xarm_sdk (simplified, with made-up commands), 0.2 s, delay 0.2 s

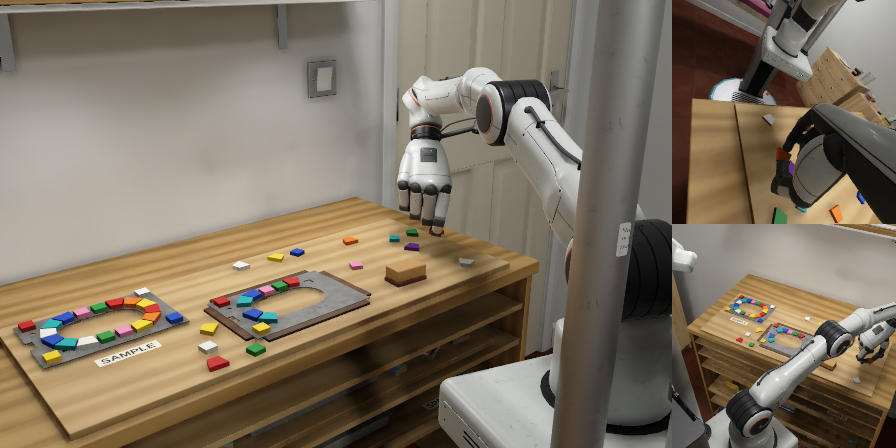R 667 -74 46, 2 1 -100, -90 43 -1, 7, tips 24 48 154, 25 87 156, 9 63 89, -14 61 79, -31 59 72. Base. Camera -536 608 550, 88 -34 -33, -36 -93 -1
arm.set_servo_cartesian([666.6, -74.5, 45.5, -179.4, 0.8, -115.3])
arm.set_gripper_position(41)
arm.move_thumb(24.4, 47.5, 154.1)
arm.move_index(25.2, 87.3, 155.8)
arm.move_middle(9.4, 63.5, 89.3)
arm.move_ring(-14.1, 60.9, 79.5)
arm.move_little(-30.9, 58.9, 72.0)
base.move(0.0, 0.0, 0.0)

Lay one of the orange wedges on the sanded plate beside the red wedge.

arm.set_servo_cartesian([650.0, -21.6, 45.9, -179.7, 0.2, -87.1])
arm.set_gripper_position(0)
arm.move_thumb(25.5, 52.7, 151.7)
arm.move_index(26.1, 82.0, 153.7)
arm.move_middle(9.4, 62.9, 89.6)
arm.move_ring(-14.3, 61.4, 79.2)
arm.move_little(-30.2, 58.6, 72.5)
base.move(-0.2, 0.0, 0.0)
